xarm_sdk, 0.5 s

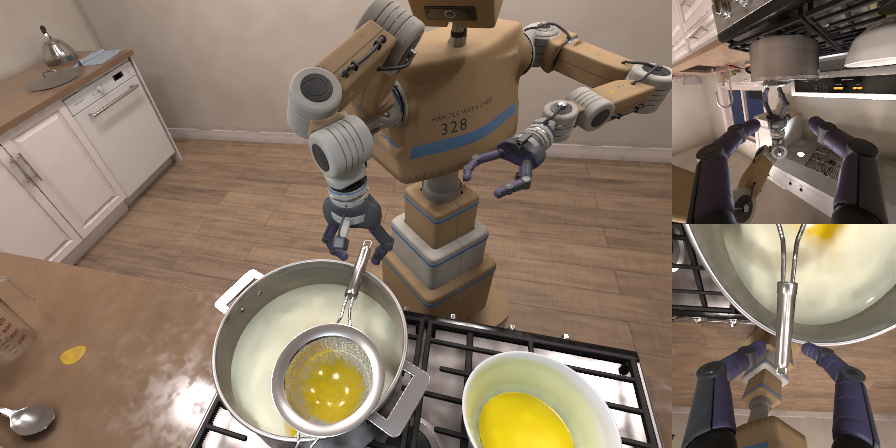R 349 -492 1127, -4 4 -100, -69 -72 0, 42, tips 0 -29 146, 0 29 147. L 343 -200 1145, 15 -98 -14, 99 15 0, 56, tips 0 36 146, 0 -36 146. Camera 751 -677 1631, -68 26 -69, 47 87 -13
right.set_servo_cartesian([348.7, -491.6, 1127.0, 180.0, 3.0, -43.9])
right.set_gripper_position(280)
right.move_thumb(0.0, -29.5, 146.2)
right.move_index(0.0, 28.7, 146.5)
left.set_servo_cartesian([342.6, -200.4, 1145.4, 178.8, 82.0, 97.7])
left.set_gripper_position(375)
left.move_thumb(0.0, 36.5, 145.8)
left.move_index(0.0, -35.7, 146.3)

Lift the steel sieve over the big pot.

right.set_servo_cartesian([348.0, -490.7, 1106.6, 179.8, 2.8, -43.7])
right.set_gripper_position(282)
right.move_thumb(0.0, -29.8, 146.1)
right.move_index(0.0, 28.8, 146.2)
left.set_servo_cartesian([342.4, -200.2, 1145.6, 178.6, 82.1, 97.5])
left.set_gripper_position(376)
left.move_thumb(0.0, 36.0, 146.3)
left.move_index(0.0, -35.8, 146.2)
